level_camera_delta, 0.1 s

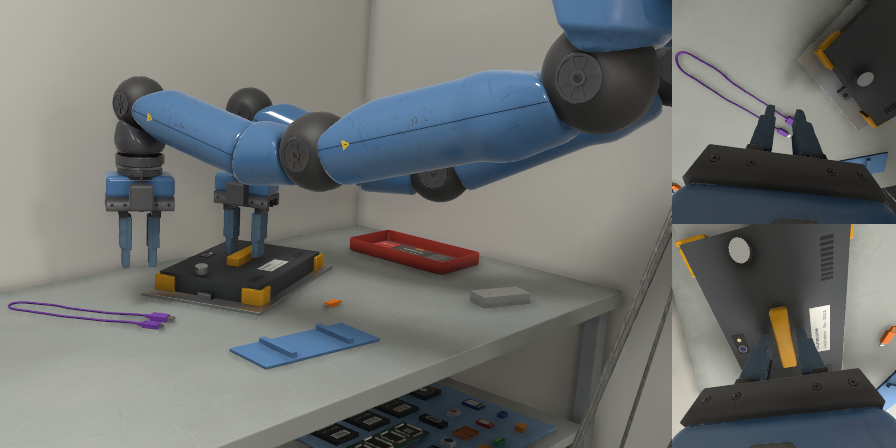R -127 400 1563, 0 100 0, 94 0 -35, 36. L -264 377 1380, 1 100 0, 97 -1 26, 27. Base. Camera 1317, 1 22 98, 100 -6 0

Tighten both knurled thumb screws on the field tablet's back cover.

R502481512500508500491 L508499508500503500500 B500500500
